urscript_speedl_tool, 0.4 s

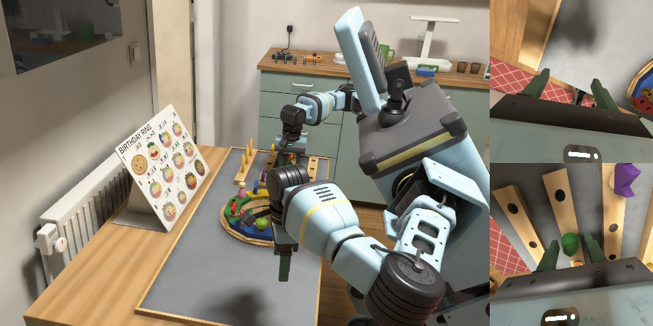R 189 727 1413, 0 100 0, -98 0 21, 49. L 102 631 754, 0 100 -1, -5 1 100, 80. Base. Camera 781, 1 45 89, 100 -3 0

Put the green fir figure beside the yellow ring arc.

speedl(in_tool([0.000, -0.001, 0.017, 0.01, 0.00, 0.00]), a=5) # right
rq_move(197) # right
speedl(in_tool([0.000, 0.000, 0.000, 0.00, 0.00, 0.00]), a=5) # left
rq_move(70) # left
set_base([0.000, 0.000, 0.000])
